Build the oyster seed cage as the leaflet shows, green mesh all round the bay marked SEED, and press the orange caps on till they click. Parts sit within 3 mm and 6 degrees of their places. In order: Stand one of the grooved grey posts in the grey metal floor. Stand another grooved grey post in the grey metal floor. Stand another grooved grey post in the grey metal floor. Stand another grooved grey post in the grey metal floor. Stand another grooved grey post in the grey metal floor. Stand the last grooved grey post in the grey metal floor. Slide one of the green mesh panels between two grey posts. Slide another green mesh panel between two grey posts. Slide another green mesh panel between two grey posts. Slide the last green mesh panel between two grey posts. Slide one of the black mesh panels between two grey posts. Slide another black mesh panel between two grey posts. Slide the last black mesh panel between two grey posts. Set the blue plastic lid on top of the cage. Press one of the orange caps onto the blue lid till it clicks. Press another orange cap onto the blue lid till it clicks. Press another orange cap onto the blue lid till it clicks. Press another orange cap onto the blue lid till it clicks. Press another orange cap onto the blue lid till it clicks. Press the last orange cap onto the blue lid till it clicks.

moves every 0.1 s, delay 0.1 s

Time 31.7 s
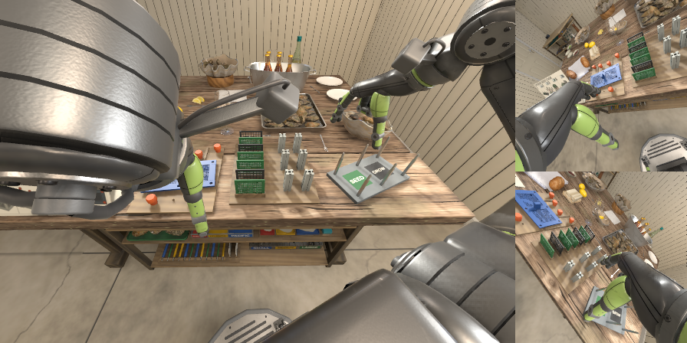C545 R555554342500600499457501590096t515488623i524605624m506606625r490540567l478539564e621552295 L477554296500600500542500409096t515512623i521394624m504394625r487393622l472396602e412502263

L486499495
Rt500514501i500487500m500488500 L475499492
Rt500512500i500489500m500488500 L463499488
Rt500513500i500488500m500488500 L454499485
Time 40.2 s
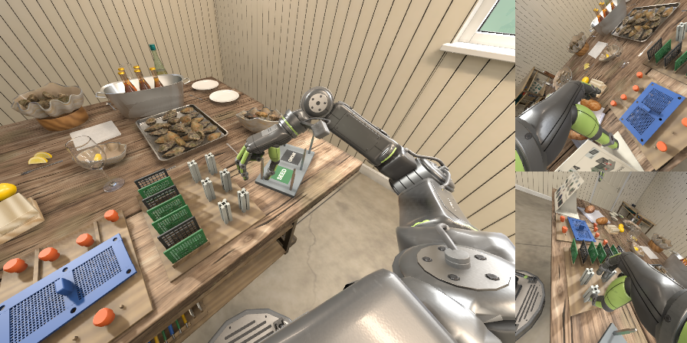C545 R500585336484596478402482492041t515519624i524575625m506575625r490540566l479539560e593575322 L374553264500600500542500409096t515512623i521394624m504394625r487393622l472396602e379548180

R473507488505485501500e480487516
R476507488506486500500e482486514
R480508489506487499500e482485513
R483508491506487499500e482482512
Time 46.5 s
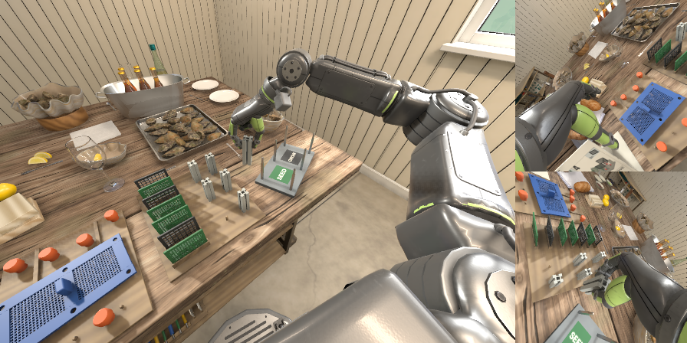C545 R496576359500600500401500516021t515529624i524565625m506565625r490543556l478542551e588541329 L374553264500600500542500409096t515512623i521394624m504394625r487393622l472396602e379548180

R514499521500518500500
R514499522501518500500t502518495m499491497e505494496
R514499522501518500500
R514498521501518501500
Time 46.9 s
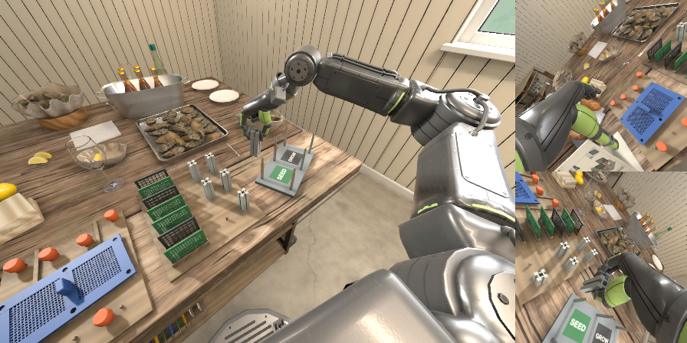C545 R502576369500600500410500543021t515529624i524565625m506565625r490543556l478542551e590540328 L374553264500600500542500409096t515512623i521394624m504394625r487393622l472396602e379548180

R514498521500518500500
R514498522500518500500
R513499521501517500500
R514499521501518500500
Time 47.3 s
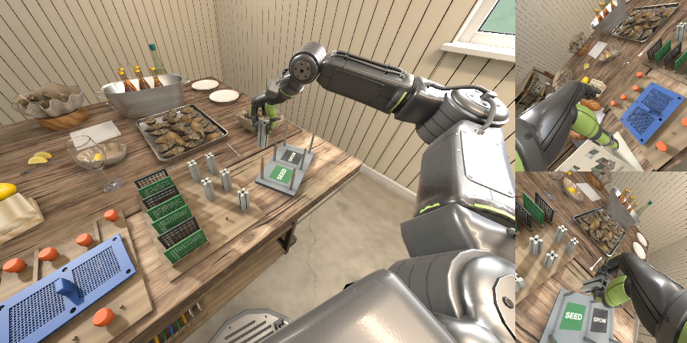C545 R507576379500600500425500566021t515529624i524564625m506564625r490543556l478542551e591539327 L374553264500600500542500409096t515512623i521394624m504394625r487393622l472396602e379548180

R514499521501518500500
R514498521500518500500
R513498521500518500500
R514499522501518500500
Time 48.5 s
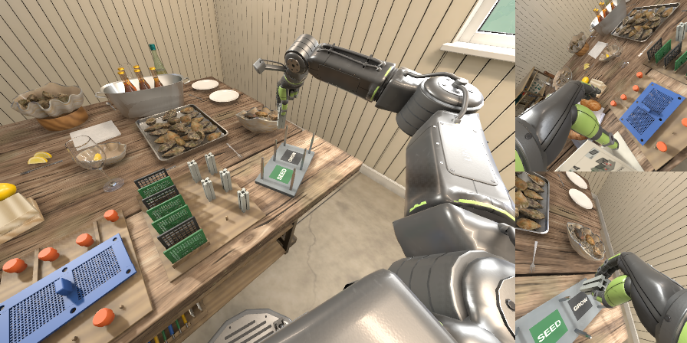C545 R525576408500600500498500600021t515529624i524564625m506564625r490543556l478542551e581536332 L374553264500600500542500409096t515512623i521394624m504394625r487393622l472396602e379548180

R513499520500518500500
R513500521500518500500
R513502521501518500500
R513503520501517500500
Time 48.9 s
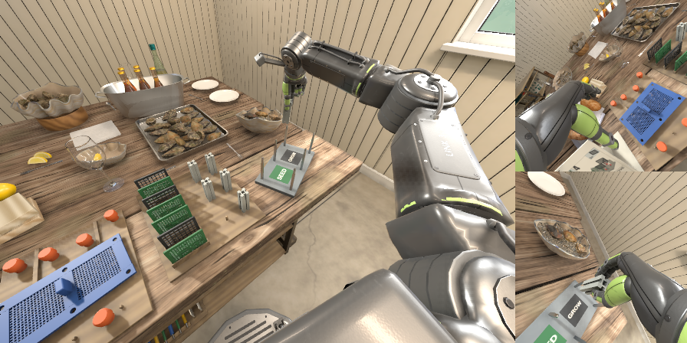C545 R530576418500600500525500597021t516529624i524564625m506564625r490543556l478542551e572536335 L374553264500600500542500409096t515512623i521394624m504394625r487393622l472396602e379548180

R511505515501514500500
R508506510501510500500
R504504505
hold
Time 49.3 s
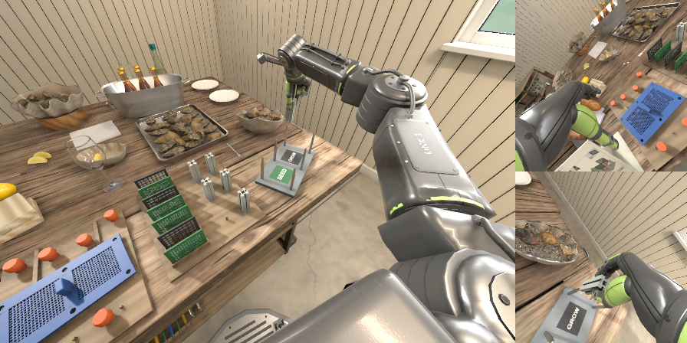C545 R535579425500600501545499589021t516529624i524564625m506564625r490543556l478542551e563537337 L374553264500600500542500409096t515512623i521394624m504394625r487393622l472396602e379548180

R501499499500500500500
hold
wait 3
R500498499
hold
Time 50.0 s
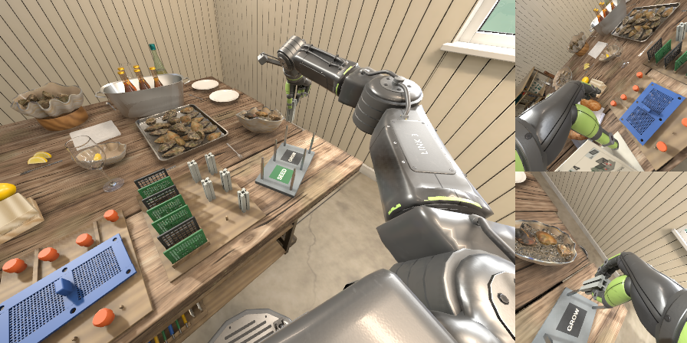C545 R535580426500600501546499589021t516529624i524564625m506564625r490543556l478542551e563538337 L374553264500600500542500409096t515512623i521394624m504394625r487393622l472396602e379548180

hold
hold
R499504501498500501500
R497509502495500501500
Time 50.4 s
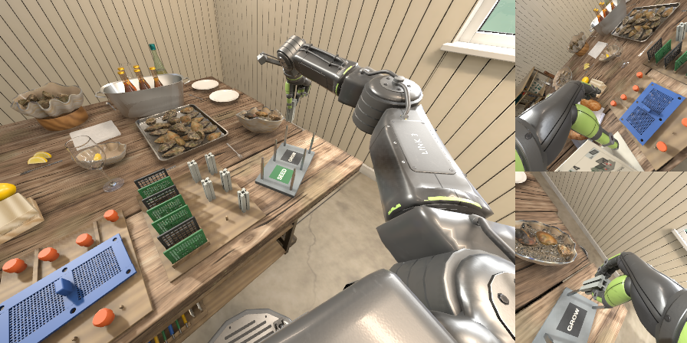C545 R535580426500600500546499589021t515529624i524564625m506564625r490543556l478542551e563537337 L374553264500600500542500409096t515512623i521394624m504394625r487393622l472396602e379548180

R496511502495499501500
R497511501496499501500
R499513500498500501500
R501515499
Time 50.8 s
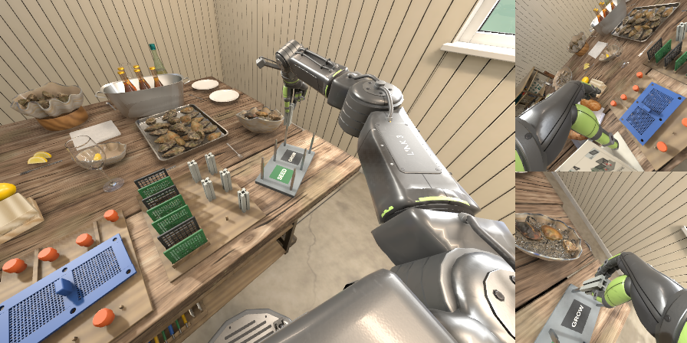C545 R533585427499600494545506589021t516529624i524564625m506564625r490543556l478542551e556540338 L374553264500600500542500409096t515512623i521394624m504394625r487393622l472396602e379548180

R501516499
R501517500e500505501
R500522500
R500526499
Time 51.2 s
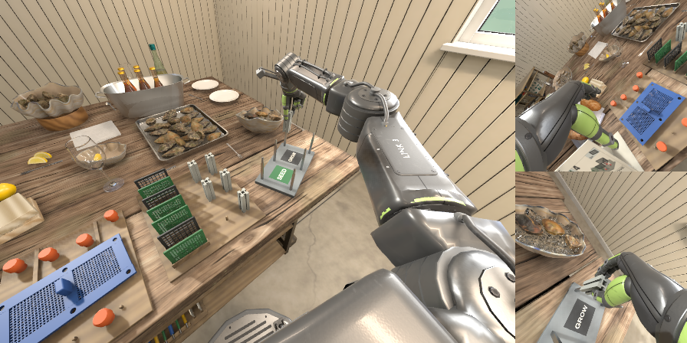C545 R533593427498600493546507589021t515529624i524564625m506564625r490543556l478542551e557543339 L374553264500600500542500409096t515512623i521394624m504394625r487393622l472396602e379548180

R500530499
R500530499
R499526499
R499521499
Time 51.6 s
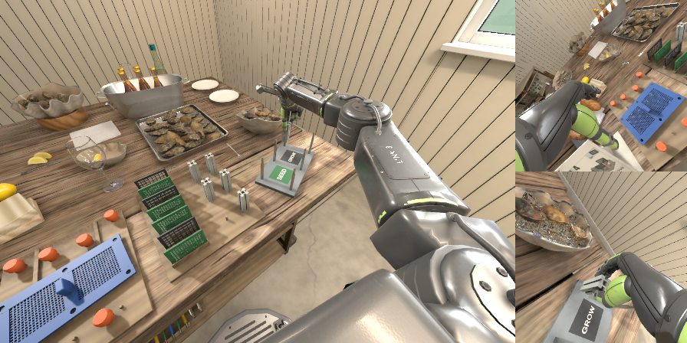C545 R533607427499600493546507589020t515529624i524565625m506564625r490543556l478542551e557549339 L374553264500600500542500409096t515512623i521394624m504394625r487393622l472396602e379548180

R499514499
R499509499
R499504499
hold
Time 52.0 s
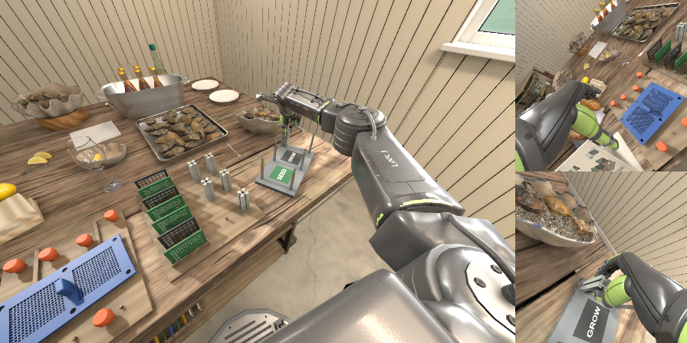C545 R533613427499600493546506589020t515529624i524565625m506564625r490543556l478542551e556553339 L374553264500600500542500409096t515512623i521394624m504394625r487393622l472396602e379548180

hold
Rt502514496i499493498m500493497
R499497499t501505499i500498499m500498499
R499496499t500499500i500501500m500501500
R499494499t500497500i500503500m500503500
R499487499t500495500i500505500m500505500
R500479499t500490500i500510500m500509500r500498504l501498504
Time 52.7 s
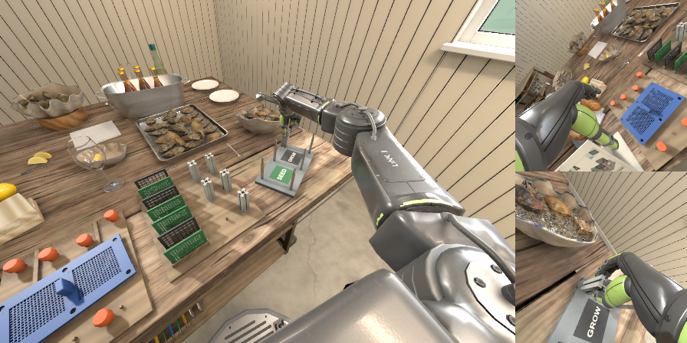C545 R533612426498600493546507589025t515527624i524567625m506567625r490543556l478542551e556553339 L374553264500600500542500409096t515512623i521394624m504394625r487393622l472396602e379548179

R501469498500499500500t500492500i500508500r500499504l500499503
R500463496500497500500i500504500r500498507l501498506e507480499
R497467490500492500500m500501500e517481497
R494476485500487500500r500500504l500500503e525485494
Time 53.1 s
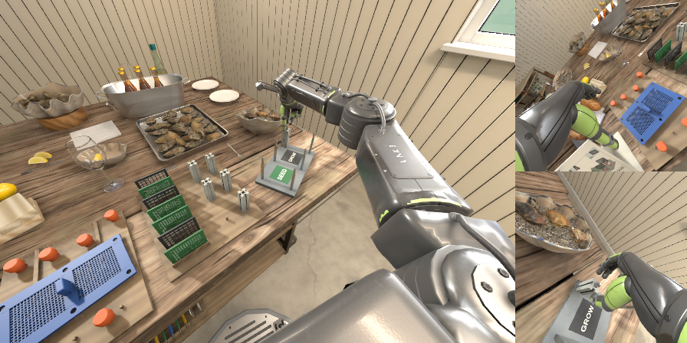C545 R532600426498600494544506590042t515519624i524576625m506575625r490541560l478540554e559547339 L374553264500600500542500409096t515512623i521394624m504394625r487393622l472396602e379548179

R493487481500483501500r500500502l500500502
R492493480500482501500r500500502
R492497480499482501500
R491498480499482501500r500500502l501500501
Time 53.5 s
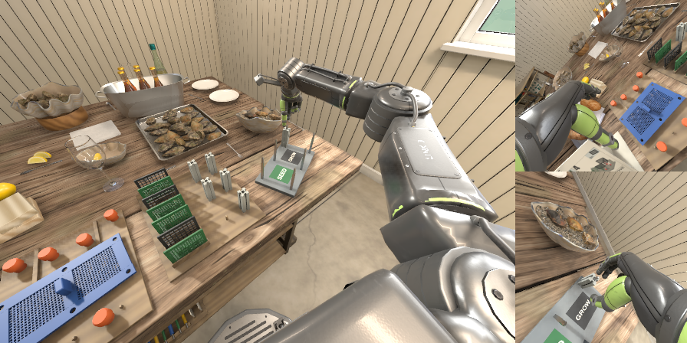C545 R529593418499600494522506597042t515518624i524575625m506575625r490541564l478540558e571542336 L374553264500600500542500409096t515512623i521394624m504394625r487393622l472396602e379548180

R491499480500482500500
R491499480500482500500
R491500479500482501500
R492500479500482501500
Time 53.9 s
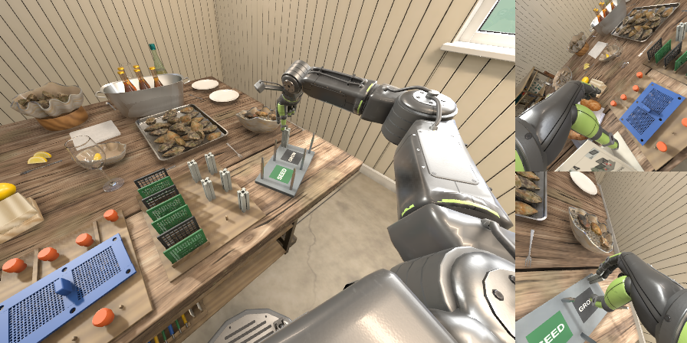C545 R525592410501600494494506600042t515518624i524575625m506575625r490541566l479540559e579543333 L374553264500600500542500409096t515512623i521394624m504394625r487393622l472396602e379548180

R492499480500482501500
R491499480500482501500
R491500479500482501500
R491500479500482501500e510500495
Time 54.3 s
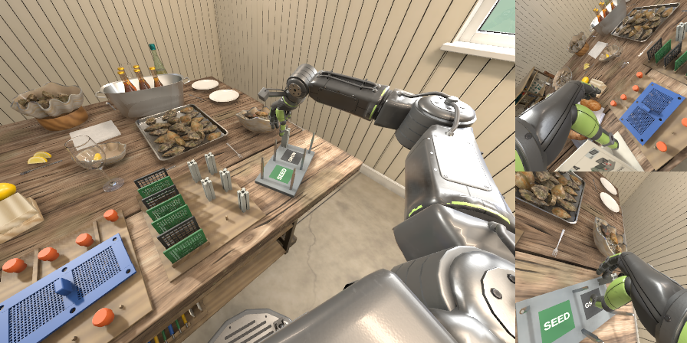C545 R520592401501600495467505594042t515518624i524575625m506575625r490541566l479540559e586544331 L374553264500600500542500409096t515512623i521394624m504394625r487393622l472396602e379548180

R491499480500482500500e509499495
R491499480500482500500e507500496
R491500479499482501500
R492500480499482501500
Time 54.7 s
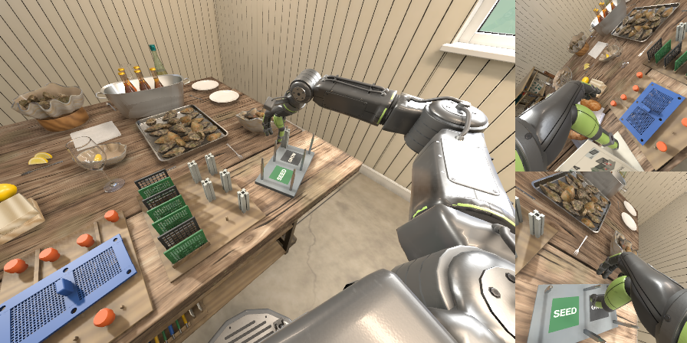C545 R516593392502600496442505581042t515518624i524575625m506575625r490541566l479540559e590545329 L374554264500600500542500409096t515512623i521394624m504394625r487393622l472396602e379548180

R491499480500482501500
R491499480500482500500
R491499480500482500500
R491500479500482501500
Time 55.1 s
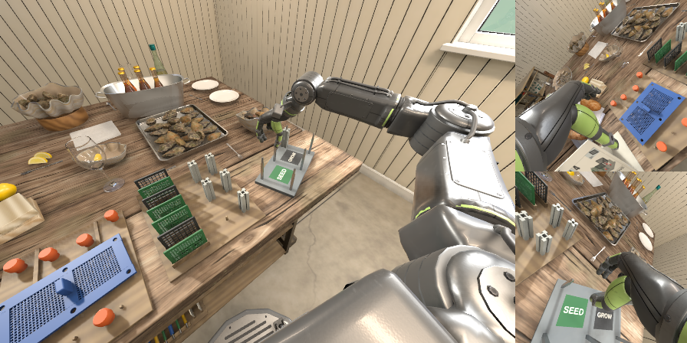C545 R512593383502600496422504562042t515518624i524575625m506575625r490541566l479540559e592546328 L374553264500600500542500409096t515512623i521394624m504394625r487393622l472396602e379548180

R491500479500482501500
R492499480500482501500
R491499480500482500500
R491499480500482500500
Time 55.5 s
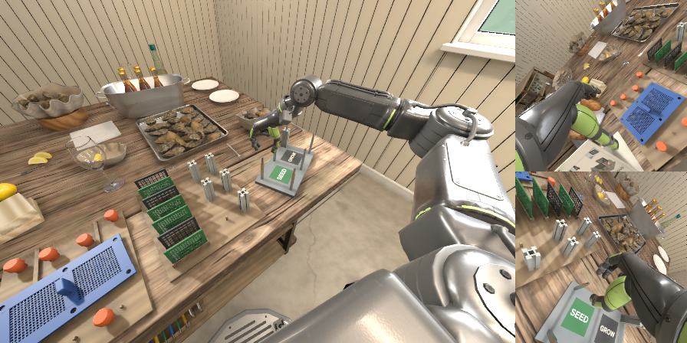C545 R508593374502600497408503538042t515518624i524575625m506575625r490541566l479540559e592548327 L374553264500600500542500409096t515512623i521394624m504394625r487393622l472396602e379548180

R491500479499482501500
R491500479499482501500e496499502
R491500480500482500500
R491499480501482500500
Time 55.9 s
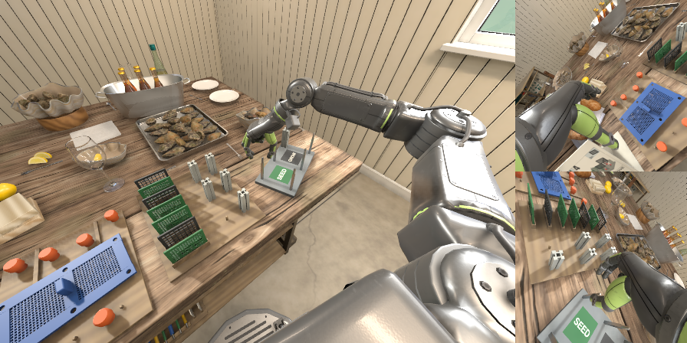C545 R504593365502600498401502512042t515518624i524575625m506575625r490541566l479540559e591548328 L374553264500600500542500409096t515512623i521394624m504394625r487393622l472396602e379548180

R491499479500483501500
R491499480500483501500
R491500480500482500500
R491501479500482500500
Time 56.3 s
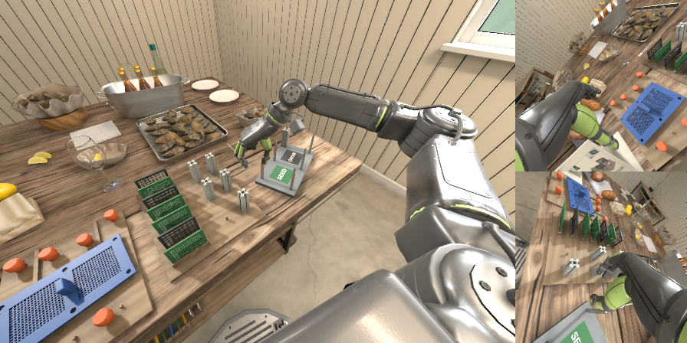C545 R499593357501600499401501485042t515518624i524575625m506575625r490541566l479540559e588549330 L374553264500600500542500409096t515512623i521394624m504394625r487393622l472396602e379548180

R492501480500482500500
R492502480500482501500
R491503480500482501500
R492505480500483500500e487501506
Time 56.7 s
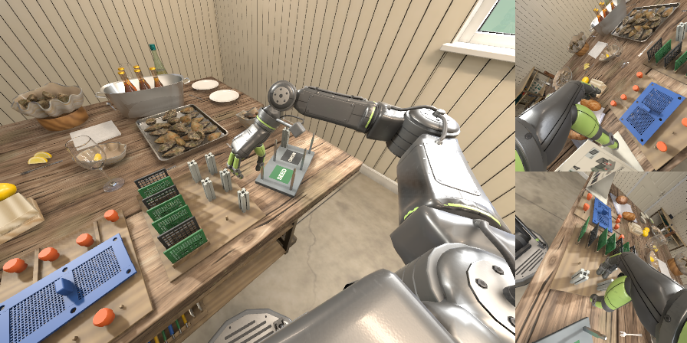C545 R495594348501600500409500458042t515518624i524575625m506575625r490541566l479540559e584551332 L374553264500600500542500409096t515512623i521394624m504394625r487393622l472396602e379548180

R494508484500486500500e488501505
R496509490500491500500
R498506495499495500500
hold
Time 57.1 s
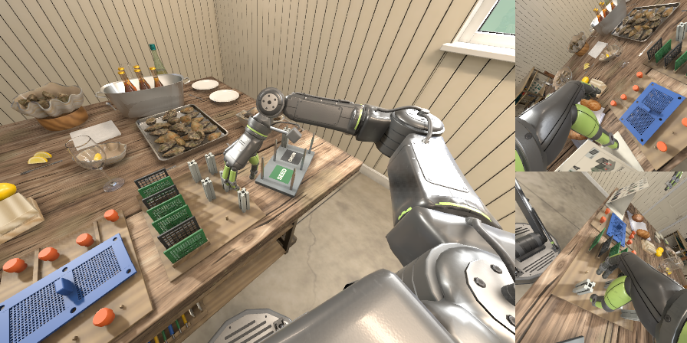C545 R492597341500600500421500439042t515518624i524575625m506575625r490541566l479540559e578552334 L374553264500600500542500409096t515512623i521394624m504394625r487393622l472396602e379548180

hold
hold
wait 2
R502499500
hold
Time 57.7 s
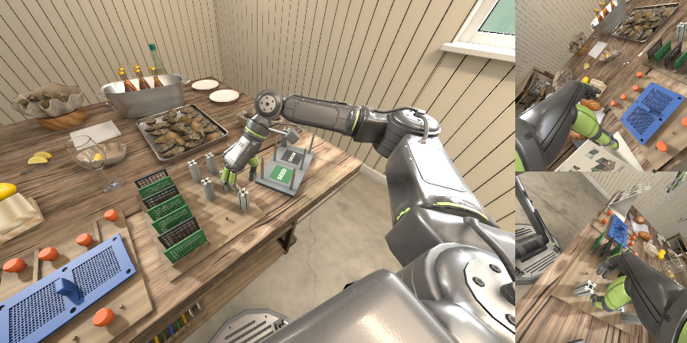C545 R492597341500600500421500438042t515518624i524575625m506575625r490541566l479540559e578552334 L374553264500600500542500409096t515512623i521394624m504394625r487393622l472396602e379548180

hold
hold
R500508499
R499517499500501500500
R500524499
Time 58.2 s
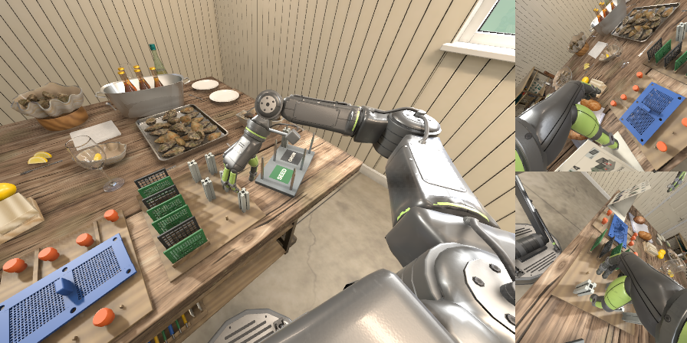C545 R492599341500600500421500438042t515518624i524575625m506575625r490541566l479540559e578553334 L374553264500600500542500409096t515512623i521394624m504394625r487393622l472396602e379548180

R500526499t500505500i500495500m501495500
R500524499
R501519499501500501500m500495500
R501510499t500504500i500495500m500495500
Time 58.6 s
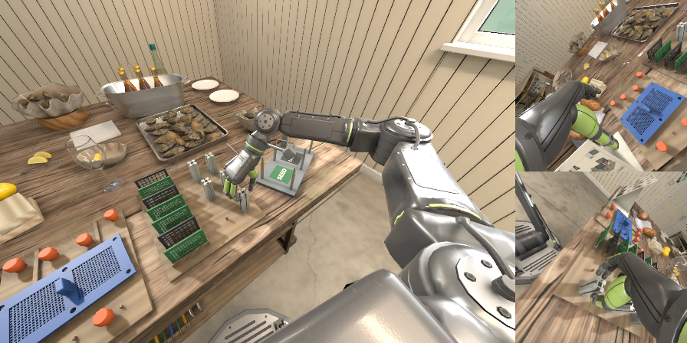C545 R491610340501600499421500439035t515521624i524572625m507572625r490541566l479540559e578558334 L374553264500600500542500409096t515512623i521394624m504394625r487393622l472396602e379548180

Rt500504500m500495500
R501499500i500495500m500495500
Rt500504500i500495500m500495500
Rt500504500i500495500m500494500
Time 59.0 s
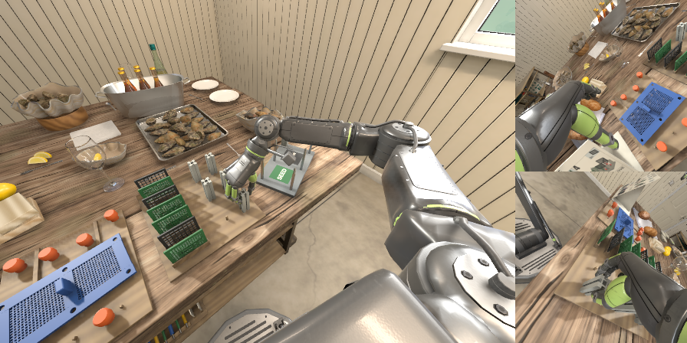C545 R491612340500600500421500439026t515526624i524567625m506566626r490541566l479540559e578559334 L374553264500600500542500409096t515512623i521394624m504394625r487393622l472396602e379548180

Rt500499500i499500500m500499500
Rt501507498i499497499m500497498r500500499
R502498500t501515496i499494498m499494497r500500497l500500498
R501492500t502521494i499491497m499491496e499493501
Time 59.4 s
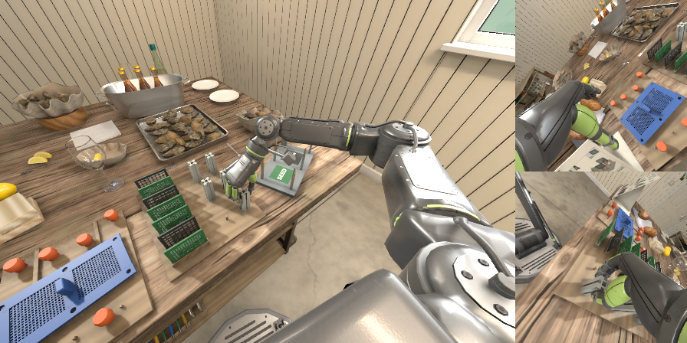C545 R491612340500600500421500439024t515526624i524565625m507564626r490541566l479540559e578559334 L374553264500600500542500409096t515512623i521394624m504394625r487393622l472396602e379548180

R501482500r500500497l501500497
R501472499i499490497m500490496r500500497
R501465499l501501498
R501457500r500500497l500500498
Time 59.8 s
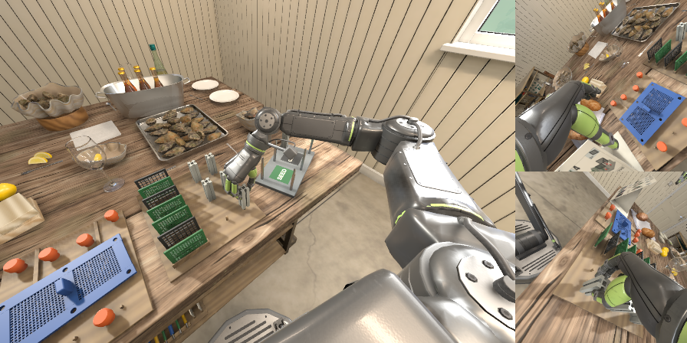C545 R492606340500600500421500439021t515528624i524564625m506564625r490541562l479540556e579556334 L374553264500600500542500409096t515512623i521394624m504394625r487393622l472396602e379548180

R501451500l500500498e498479501 Le500500501
R502454502500502500500e497479501
R504461506500504500500r500501497l500501498e498482500
R508472514499508500500
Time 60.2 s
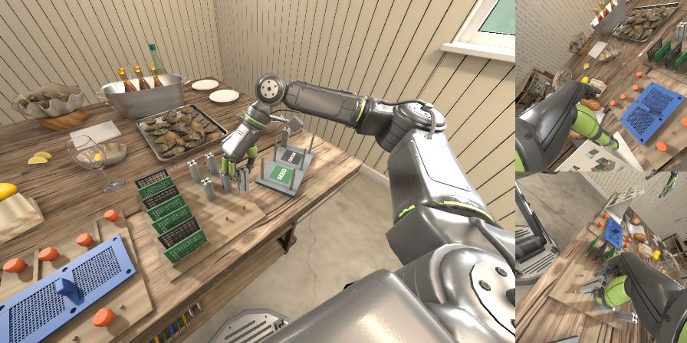C545 R492586341500600500420500440021t515528624i524564625m507563625r490540560l479540554e578548334 L374553264500600500542500409096t515512623i521394624m504394625r487393622l472396602e379548180

R512483522499513499500
R514491528500516500500r500501498l500501498
R515497531501517500500
R516499532501517500500
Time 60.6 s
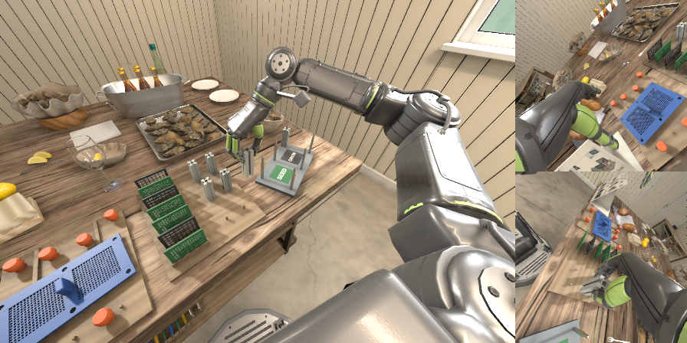C545 R496578350500600500411500455021t515528624i524564625m507563625r490542557l478541552e581544333 L374553264500600500542500409096t515512623i521394624m504394625r487393622l472396602e379548180

R516499531500517500500
R516499531500518500500
R516499532501518499500
R516499532501517499500e505496497
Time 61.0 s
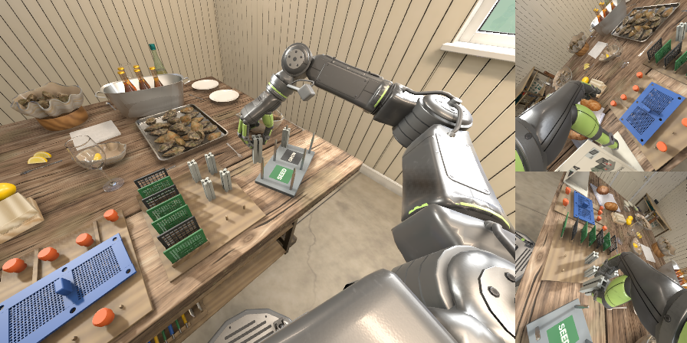C545 R503578366501600499401501484020t515528624i524564625m507563625r490542556l478542551e585544331 L374553264500600500542500409096t515512623i521394624m504394625r487393622l472396602e379548180

R515499531500517500500e503495498
R515498531500517500500
R516499531501518500500
R515499531501518500500
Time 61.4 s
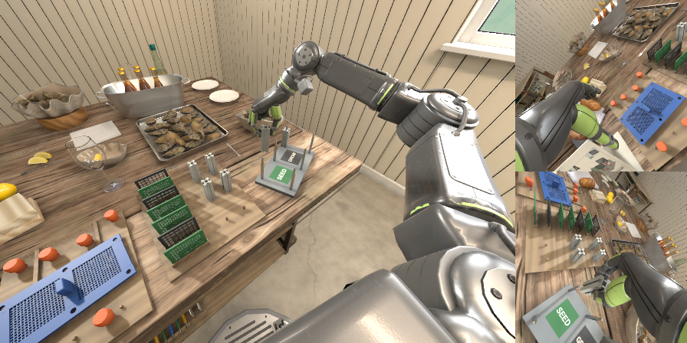C545 R509578378502600499400502507020t515528624i524564625m507563625r490542556l478542551e585543331 L374553264500600500542500409096t515512623i521394624m504394625r487393622l472396602e379548180

R515500531501517499500
R515501531501517499500
R514503529501516500500
R511507521500512500500
